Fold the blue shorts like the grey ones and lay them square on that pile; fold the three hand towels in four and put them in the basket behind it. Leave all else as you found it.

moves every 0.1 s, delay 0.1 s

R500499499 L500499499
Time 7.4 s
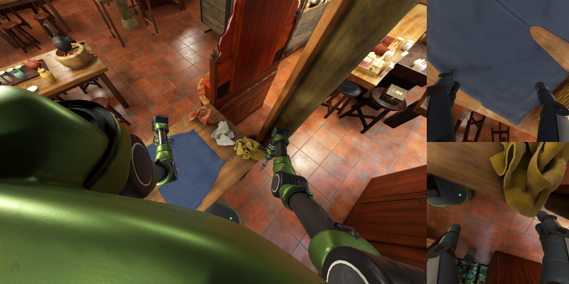C562 R586722334500600500539500592126t500425646i512574647m488574647e571635273 L417723355500600500461500408126t500575645i512426647m488426647e447648290 E523562

E509499
E531496
E563492
E597488
E626485
R500499498 E643483
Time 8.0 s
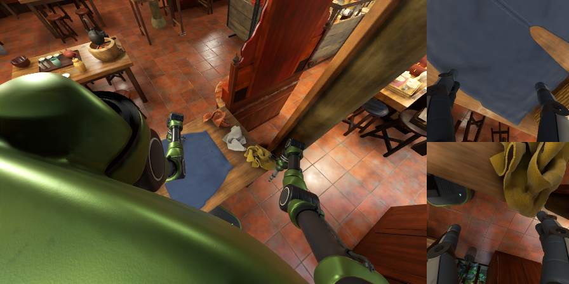C561 R605723315500600500557500582126t500425646i512574647m488574647e578635257 L443723369500600500443500418126t500575645i512426647m488426647e460649299 E535561

E648482
E638483
E617486
E584490
hold
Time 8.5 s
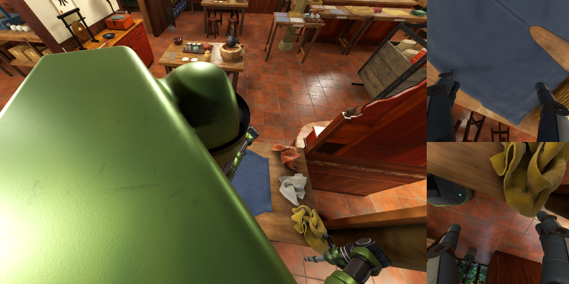C556 R634725223500600500597500524126t500425646i512574647m488574647e576637198 L549725371500600500403500476126t500575645i512426647m488426647e515650308 E576556

hold
hold
hold
hold
hold
hold
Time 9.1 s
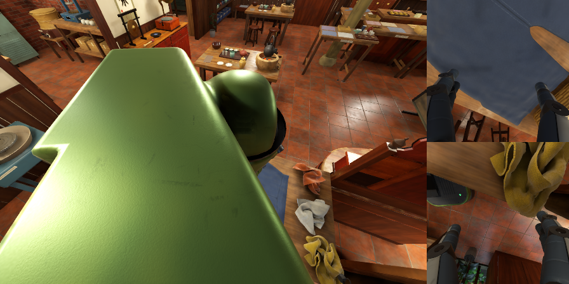C555 R631725201500600500600500508126t500425646i512574647m488574647e570638186 L572725361500600500400500492126t500575645i512426647m488426647e528651304 E586554

R503499494500503498500 L502498502502497498500
R508498488500507495500 L505497506505494495500
R515497480500513492500 L510494512508490491500
R519495473500517490500 L512492517510487488500
R522494468500520488500 L514489520511485487500
R521492465499520488500 L514488520512483486500
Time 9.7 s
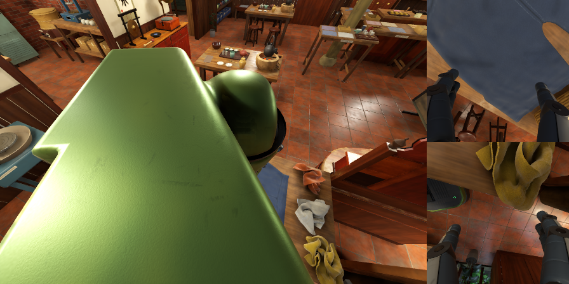C555 R636724196507600499600493496126t500425646i512574647m488574647e569639183 L575724365507599507402509483126t500575645i512426647m488426647e527651304 E586554

R521491465499521488500 L514486521512483486500
R519490464499521488500 L513486520511482486500
R517489463500522488500 L512484521510482486500
R515488462500522489500 L511483520509481486500
R508489461501522491500 L506484517507480487500
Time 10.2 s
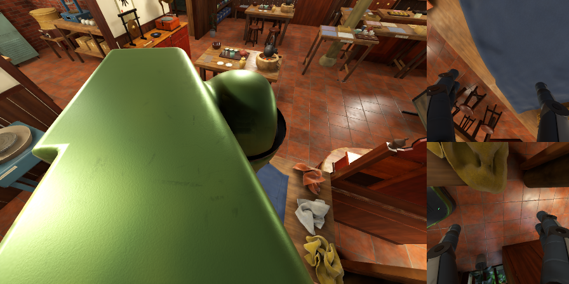C555 R645721182522597494592477467126t500425646i512574647m488574647e565642176 L581719374522594527412531463126t500575645i512426647m488426647e525652303 E586554

R503489460501522493500 L502485513505479488500
R497491459501522495500 L499487511504478489500
R496490459501523495500 L498487510503478489500
R493490459501523496500 L497487509502478489500
R491490460501523496500 L497486508501477489500
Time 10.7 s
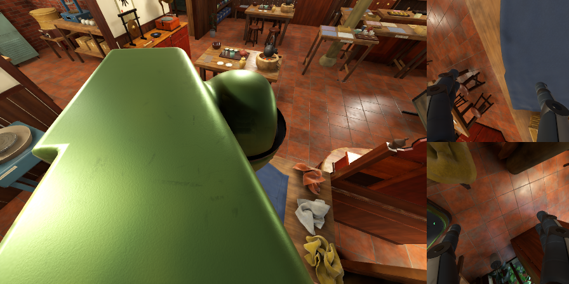C555 R648717166529595487574469440126t500425646i512574647m488574647e559645171 L583713381527587542433548443126t500575645i512426647m488426647e523652302 E586554

R490489460501523496500 L496486508501477490500
R489490461501523496500 L495487507501477490500
R488489462502523496500 L494487506500477490500
R485489463503523497500 L493487505499478490500
R484488463503523497500 L493487504498478490500
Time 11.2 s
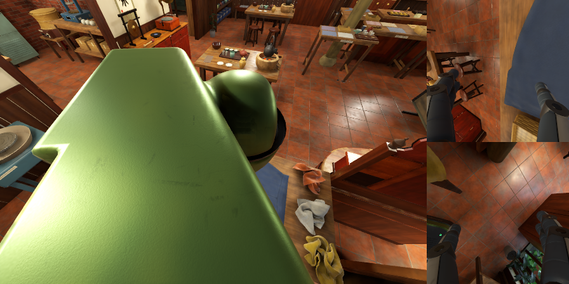C555 R644713149529594479549467419126t500425646i512574647m488574647e553648166 L581708384524582551463557426126t500575645i512426647m488426647e521653301 E586554

R483487463503523497500 L493487504498478490500
R481487465503523497500 L493487503497477490500
R480487467503523496500 L492488501496477490500
R479487468503523496500 L492488500496477491500
R478487469503522496500 L491488499495477491500
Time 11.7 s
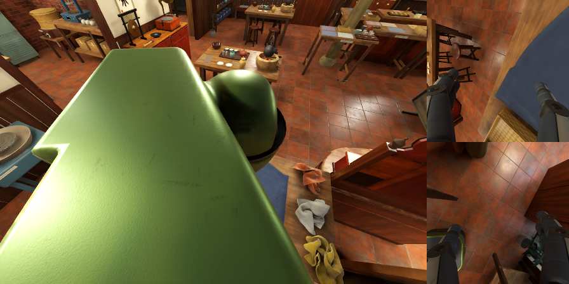C555 R636707133525593474515470406126t500425646i512574647m488574647e544650163 L579702386517581555500556417126t500575645i512426647m488426647e519653300 E586554

R477486470504522497500 L492487499495478491500
R476486472504522497500 L492488497494478490500
R475485473505523497500 L493488496494478490500
R474485474505523496500 L492488495493478490500
R473484475505522496500 L493488494492479491500
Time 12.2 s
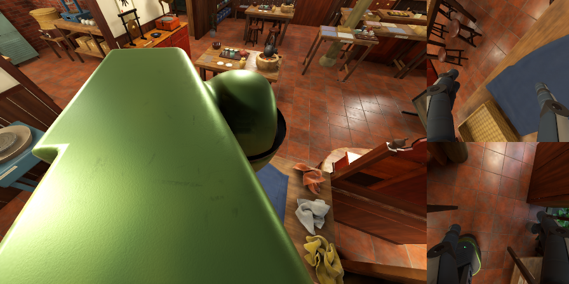C555 R628702122521594473486475404126t500425646i512574647m488574647e539652163 L576698385511584554530549418126t500575645i512426647m488426647e517654298 E586554

R472485477505522496500 L493488493491479491500
R472484478506522496500 L494488492491479491500
R472484480506522496500 L494487491490479490500
R472483482506522496500 L495487489489480490500
R471483483506521496500 L495487488489480490500
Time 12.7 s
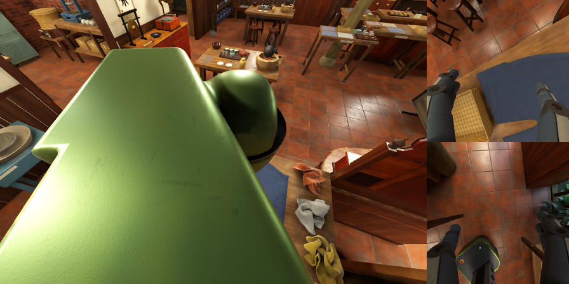C555 R617696113518595474455485412126t500425646i512574647m488574647e532653163 L574693382507588546560533427126t500575645i512426647m488426647e516654297 E586554

R470482485507521495500 L496487487488480491500
R470481486507521495500 L497486486488481491500
R470481488507521495500 L498485485487481491500
R472481489507521495500 L498484485487482491500
R475484491506518495500 L498486487488485492500
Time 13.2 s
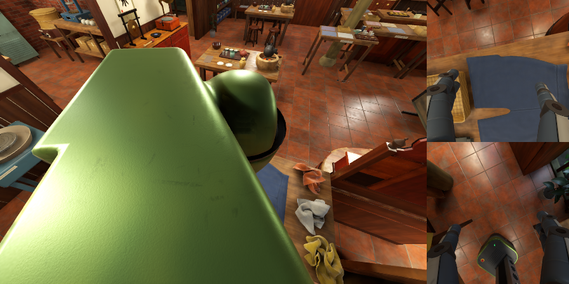C555 R605688106517596479428498431126t500425646i512574647m488574647e524654167 L573687376509595531583510445126t500575645i512426647m488426647e514654295 E586554

R481487493505514496500 L498489489490488493500
R487492496 L499494493
R494496498501504499500
hold
R499499500
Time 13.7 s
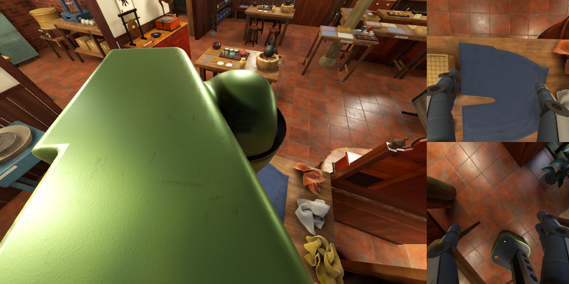C555 R599684104518597481418504443126t500425646i512574647m488574647e522655169 L573684372512597522590498457126t500575645i512426647m488426647e513655294 E586554

hold
hold
hold
L498499500
R498500499 L497499500
hold
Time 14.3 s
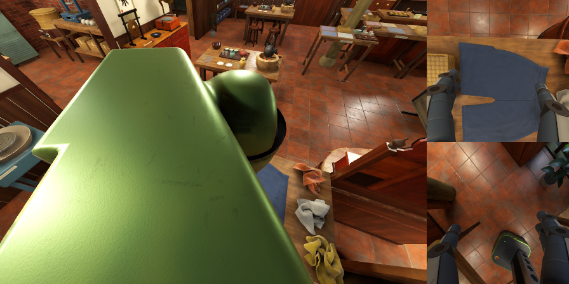C555 R599683104518597481418504443126t500425646i512574647m488574647e522655169 L572684372512597522590498456126t500575645i512426647m488426647e513655294 E586554

R498499499
R498499500
hold
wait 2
B500500502
B500500508
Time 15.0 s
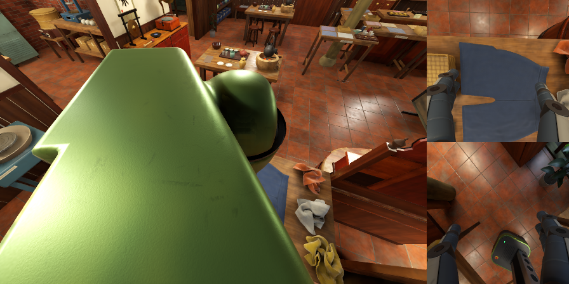C555 R598683104518597481418504443126t500425646i512574647m488574647e522655169 L572684372512597522590498456126t500575645i512426647m488426647e513655294 E586554

B500500517
B500500527
B500500535
B500500544
B500500552
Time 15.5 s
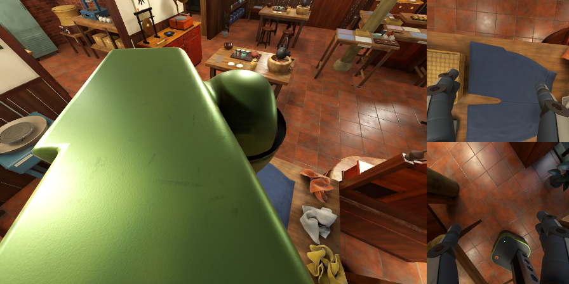C555 R598684104518597481418504443126t500425646i512574647m488574647e522655169 L572684372512597522590499456126t500575645i512426647m488426647e513655294 E586554

B500500559
B500500565
B500500571
B500500577
B500500581
